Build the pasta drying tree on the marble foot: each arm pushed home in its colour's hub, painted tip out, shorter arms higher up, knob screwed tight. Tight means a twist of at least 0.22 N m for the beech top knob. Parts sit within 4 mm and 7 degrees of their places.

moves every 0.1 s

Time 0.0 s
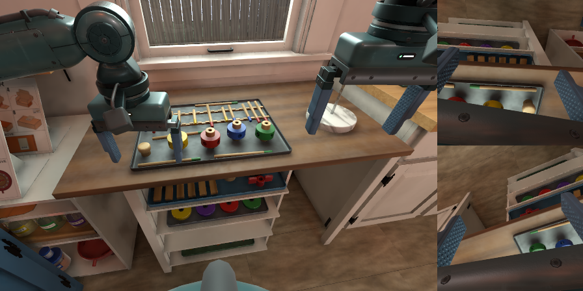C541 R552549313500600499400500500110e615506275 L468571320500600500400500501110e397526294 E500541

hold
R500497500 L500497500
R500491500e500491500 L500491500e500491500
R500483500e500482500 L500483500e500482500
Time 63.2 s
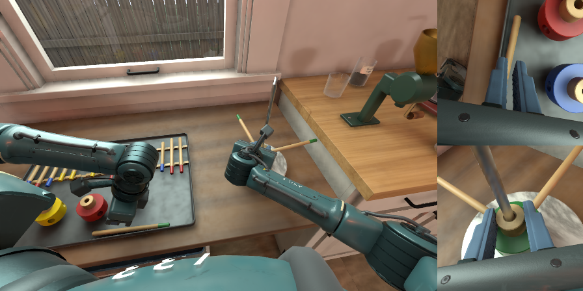C545 R537616363541547578588500453030e573586275 L439621305455589492487503599004e391552305 E521545

L503521499495498477500
L503522499495498474500
L503521499495498475500
L503518500497498480500
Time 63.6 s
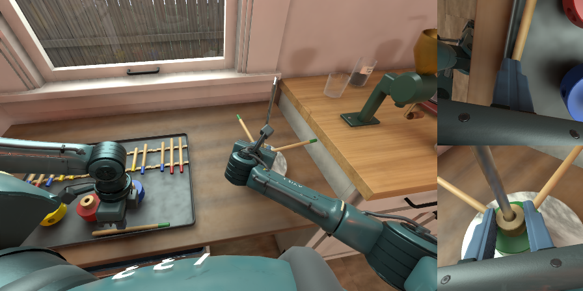C545 R537616363541547578588500453030e573586275 L440630305489598483487516598000e381546291 E521545

L502515500498498486500
L501512501500499492500
L501510502503500498500
L500506505508500501500
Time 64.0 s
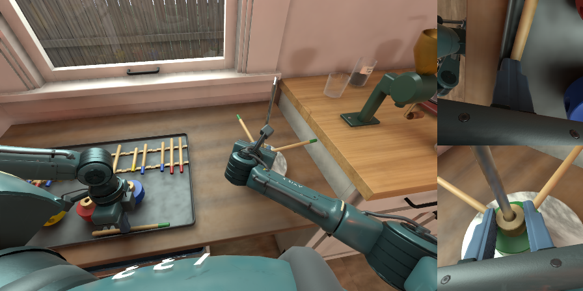C545 R537616363541547578588500453030e573586275 L441636305502599483488517598000e379544288 E521545

L499505508512500502500
L499505509511500502500
L499505509507500501500
L499505508504500500500
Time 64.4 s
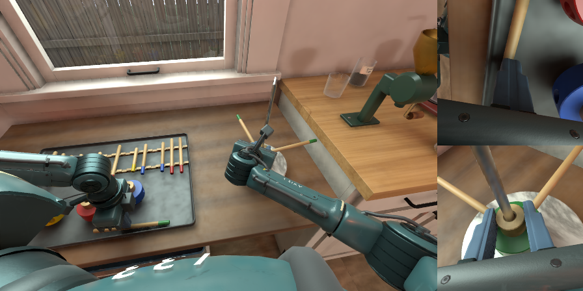C545 R537616364541547578588500453030e573586275 L440636309500600497488503599000e379544287 E521545

L499504506502500500500
L500503503
L500502502501500501500
L500498500
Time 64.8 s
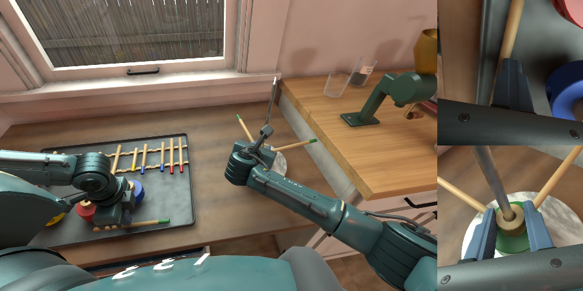C545 R537616363541547578588500453030e573586275 L440636311500600500488500599000e379544287 E521545

L500493500500500501518
L501485500500500504500
L501480499499500508500
L500482497498500515500
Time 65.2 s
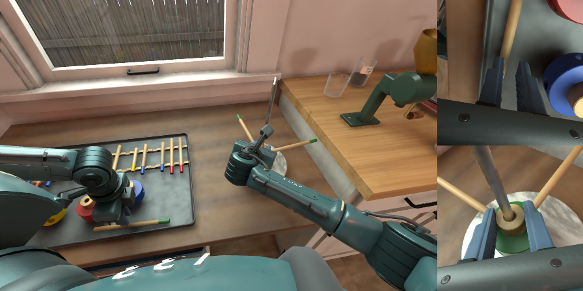C545 R537616363541547578588500453030e573586275 L440630310494600499488500599018e379544287 E521545

L500487497497500522500
L500489497497500526500e531523545
L500489498497500526500e536519545
L500490499498500521500
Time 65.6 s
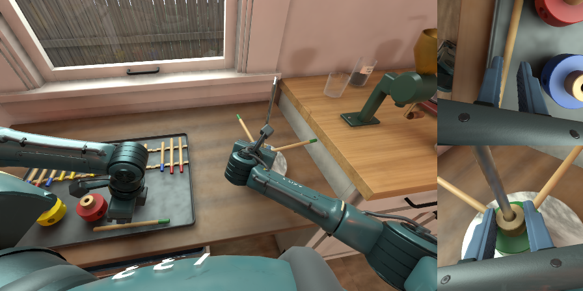C545 R537616363541547578588500453030e573586275 L440625309460592495488500599018e391552304 E521545

L500493498498500515500
L500496499499500508500
hold
hold
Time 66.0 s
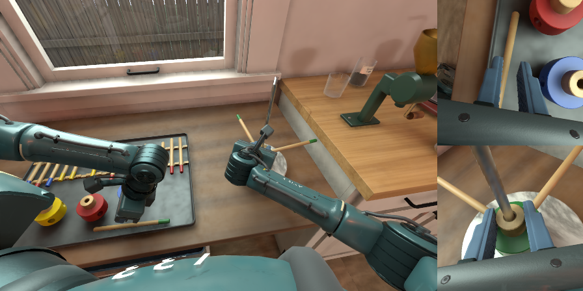C545 R537616363541547578588500453030e573586275 L440623309448585494488500599018e397555310 E521545

hold
hold
L499511499
L498521499
L498526499
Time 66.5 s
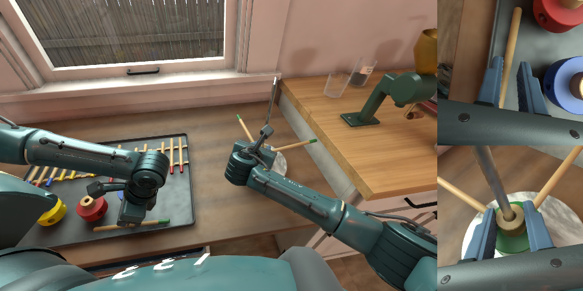C545 R537616363541547578588500453030e573586275 L440627309448585494488500599018e397557310 E521545

L498527499
L499522500
L500515500
L500509500
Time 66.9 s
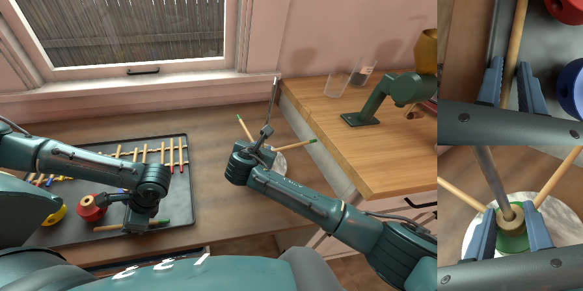C545 R537616363541547578588500453030e573586275 L439637308448585493488500599018e399560310 E521545

hold
hold
R500501499499500500516 L500502500500500500482
hold
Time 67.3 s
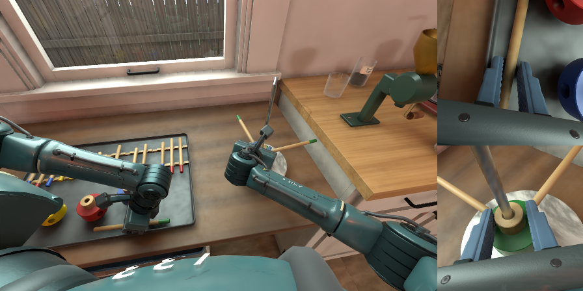C545 R536617363542547578588500453040e573586275 L439637308447585493488500599014e399561310 E521545

R500500501
hold
hold
hold
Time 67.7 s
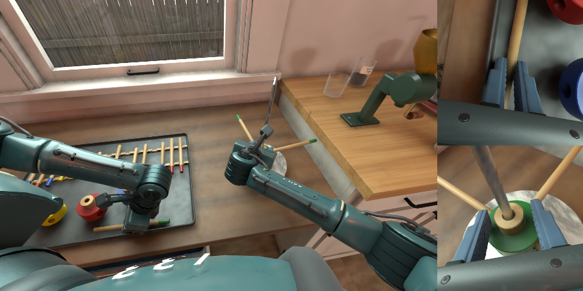C545 R537617363541547578588500453046e573586275 L439637308447585493488500599011e399561310 E521545

hold
hold
hold
hold
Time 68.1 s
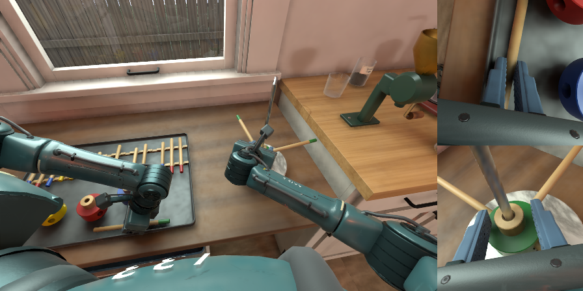C545 R537616363541547578588500453046e573586275 L439637308447585493488500599011e399561311 E521545

R500500500500496500500 L500490501
R500500500500491500500 L500477501500498500500
R499500501500485500500 L501460500500494500500
R498500501500481500500 L501451500500489500500
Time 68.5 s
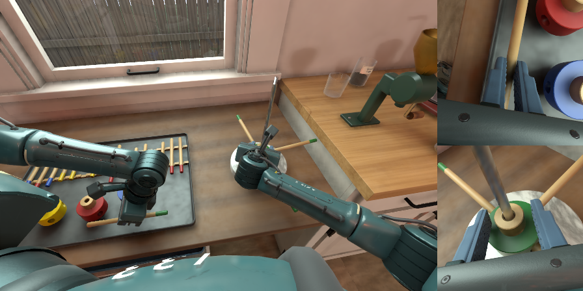C545 R536616364528547584595500469046e579586273 L440625308448585491482500598011e397557309 E521545

R498500501501479500500 L502456503500484500500
R498501500500479500500 L504469507500481501500
R499500500500479500500 L505483512499477501500
R498500500500479500500 L506494516500474500500
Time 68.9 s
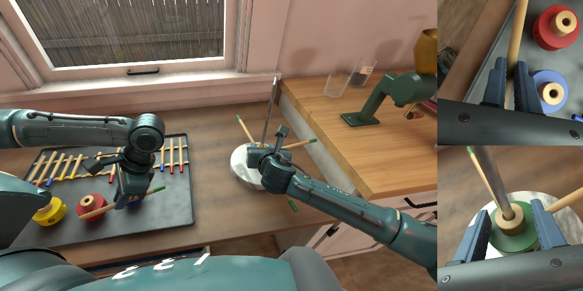C545 R536616364500547588600500500046e592583269 L441613312453585474452500588011e395552309 E521545

R498500500500479500500 L507499517500473500500e503496504
R498500500500479500500 L508500518500474500500
R499500500500479500500 L509500518501474500500
R498500500500479500500 L510500517501474500500
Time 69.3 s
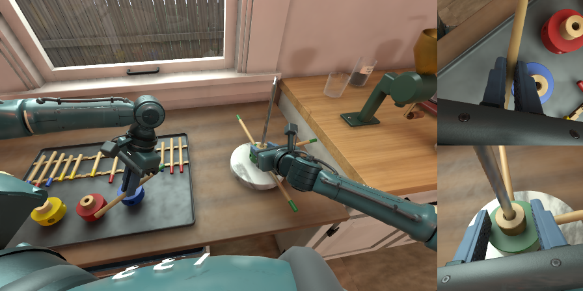C545 R535616363476547585596500528046e602576267 L444613319465585460424500566011e396551310 E521545

R498500500500479500500 L511501517501474500500
R498500499500478500500 L512501517500473500500
R498500499500478500500 L514500517500473499500
R498500499500479500500 L514500517501474499500
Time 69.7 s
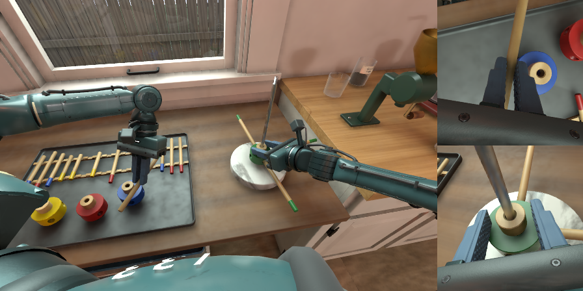C545 R534617363447547571580500560046e606562271 L451613328487585449403500525011e398552312 E521545

R498499499500479501500 L515501516501474500500
R498499499500479500500 L516500515500473500500
R498500499500479500500 L518500515500473500500
R498500498499480500500 L519500515501474500500
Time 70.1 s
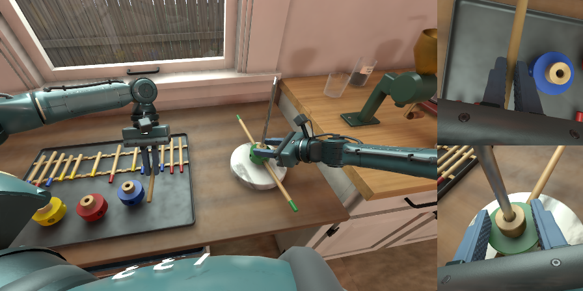C545 R534616363428547551558500582046e600548279 L458613334508585448401500485011e399553313 E521545

R499500497499484500500 L519500515501474500500e501499501
R499500498500488500474 L520500514500473500500e500499500
R499500499500494500500e496505502 L520500513500474500500e499499499
R499500500500498500500 L519501511500476500500
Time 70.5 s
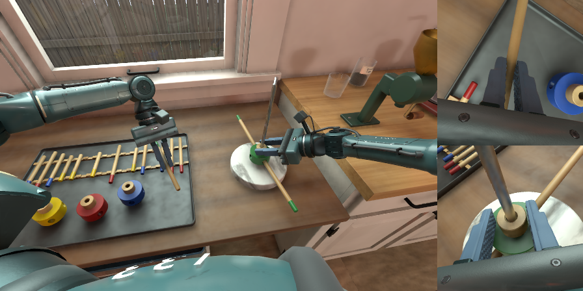C545 R533617362421547540545500589031e595547282 L467613340527585455415499448011e399553313 E521545

L511500507500485500500
L504500502
L500500500501499499500
L500500500
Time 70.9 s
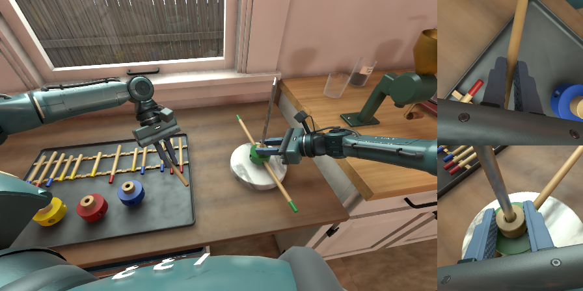C545 R533617362421547540545500589030e595548282 L469613342532585458420500439011e399553312 E521545

L500500500500500500500
hold
hold
hold
Le501509499
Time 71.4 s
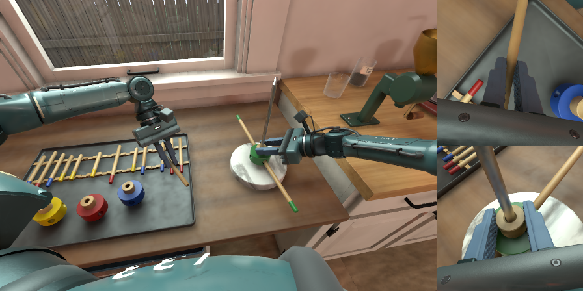C545 R533617362421547540545500589030e595548282 L469613341532585458420500440011e399553312 E521545

Le501516497
Le501518496
Le502517496
Le503516497
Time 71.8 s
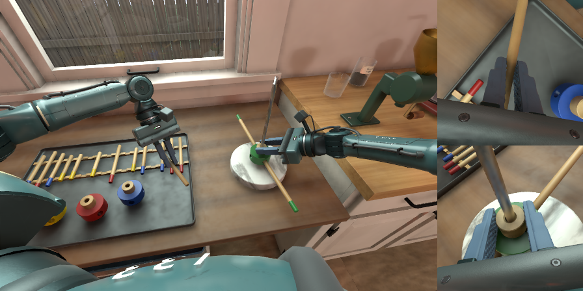C545 R533616362421547540545500589030e595547282 L469613342532585458420500439011e399560311 E521545

Le504517497
Le505519496
L501500500500501500500e506519496
Le507520496
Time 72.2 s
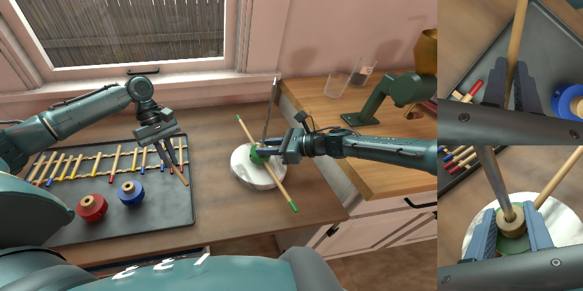C545 R533617362421547540545500589030e595548282 L469613342532585458420500440011e401568309 E521545

Le508521496
Le507517496
hold
hold
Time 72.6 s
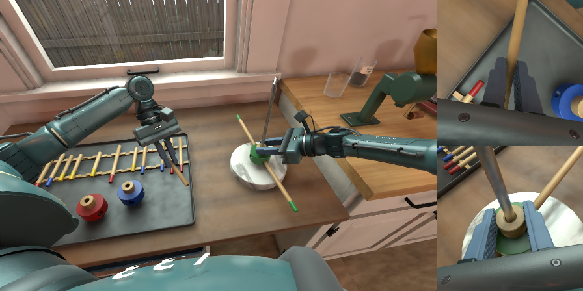C545 R533616362421547540545500589030e595547282 L469613342532585458420500440011e404575307 E521545

hold
L510500504500488501500
L519500508500477501500
L523500508500473500500
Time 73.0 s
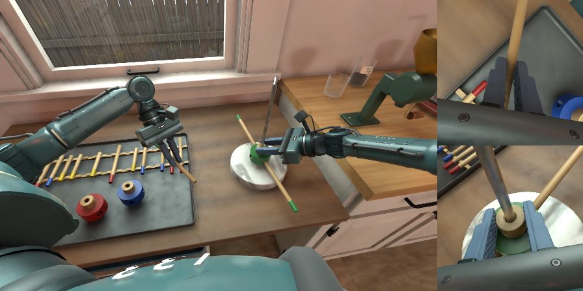C545 R533616362421547540545500589030e595547282 L473613343538585463431499427011e404575307 E521545

L523500508501473499500
L522501507501473499500
L522502507500473500500
L522502506500473500500
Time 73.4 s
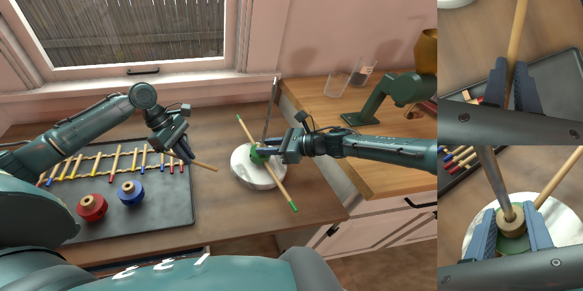C545 R533616362421547540545500589030e595547282 L483613346549585482466500406011e403577304 E521545

L522502505500473500500
L521502504500474500500
L521503504501474500500
L520505504501477500500
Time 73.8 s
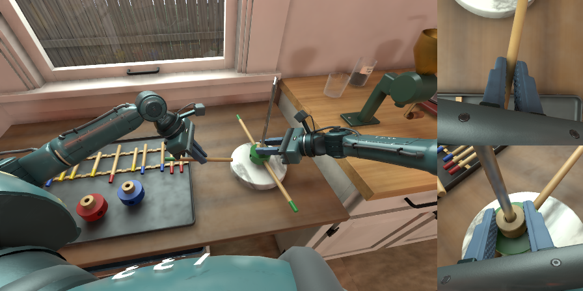C545 R533616362421547540545500589030e595547282 L492614348552585503506500400011e404581303 E521545

L520507505500480500500
L520511505500486500500
L520515505500491500500
L516515505
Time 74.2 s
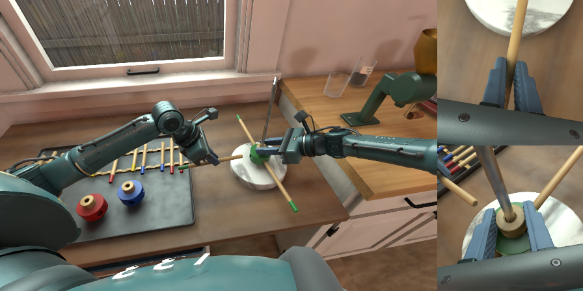C545 R533616362421547540545500589030e595547282 L501619351550585515528500404011e411586304 E521545

L511511504
L506506502
hold
hold
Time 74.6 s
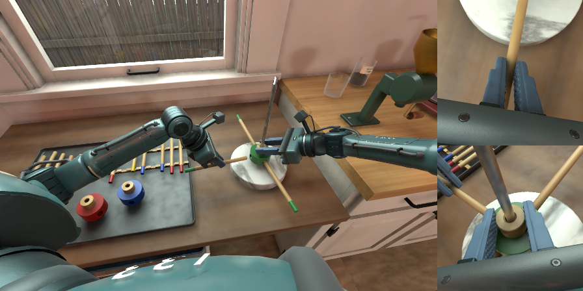C545 R533616362421547540545500589030e595547282 L504622352550585515529500404011e414588304 E521545

hold
L502500501
L504500503500500499500
L505500503
L506500503500501499500
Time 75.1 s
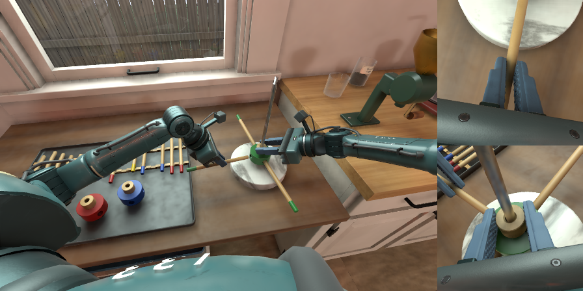C545 R533616362421547540545500589030e595547282 L506622352551585515529500404011e415589305 E521545

R500503499 L508500503
R499506499499500499500 L510500503
R497508499 L511499503501500499500
R495510498499499500500e498510500 L512498503501500497500
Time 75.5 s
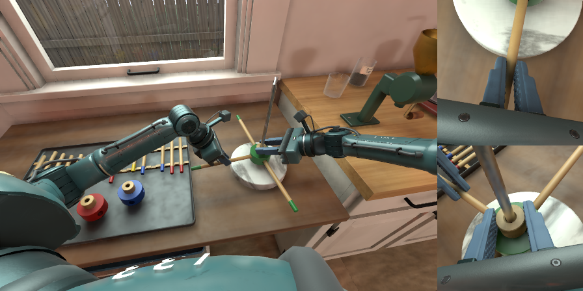C545 R534616363421547540545500589030e595548282 L509622354551585515528500404011e419590307 E521545

Re499510499 L517498504
R493510497 L521498505
R492510497 L521497505502501496500
R491510496 L520497504
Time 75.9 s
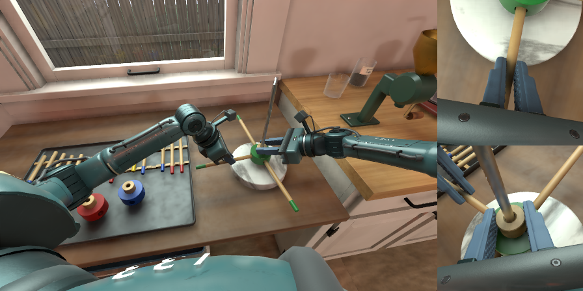C545 R534617363421547540545500589030e596549282 L512622355551585515528500404011e422590308 E521545

L516497503
R491510496498498500500
hold
hold
R495507497499499500500 L505499501500500498500
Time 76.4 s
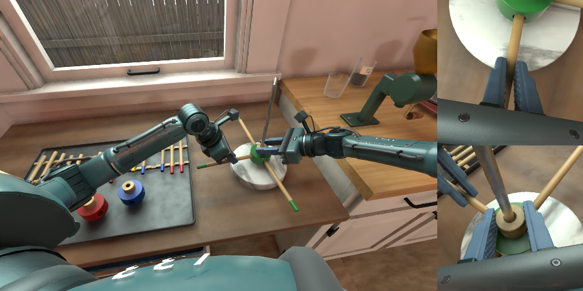C545 R534617363422547540545499589030e596549282 L514622356551584516528501404011e424591308 E521545

R498505498499499500516 L500500500500500499511
R499503498 L499501500500500500500
R501496500500500501520 L498500499
R507492498 L496490499
